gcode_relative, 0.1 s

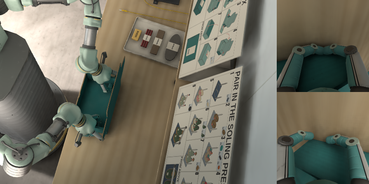R 556 -68 13, 42 2 -91, -82 44 -37, 40, tips 0 -33 142, 13 9 140, -30 17 141. L 531 190 5, 41 14 -90, 70 59 41, 4, tips 0 8 133, 3 -1 134, -17 -8 128. Base. Camera 804 -391 1593, -8 34 -94, 94 33 4

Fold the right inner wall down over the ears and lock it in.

T1 G91 G1 X-0.2 Y0.0 Z2.3 A0.0 B0.0 C0.0 S78.1
T1 M100 (index) 3.6 1.7 0.0
T1 M100 (middle) -2.6 1.7 1.1
T2 G91 G1 X0.0 Y0.0 Z0.0 A0.0 B0.0 C0.0 S7.5
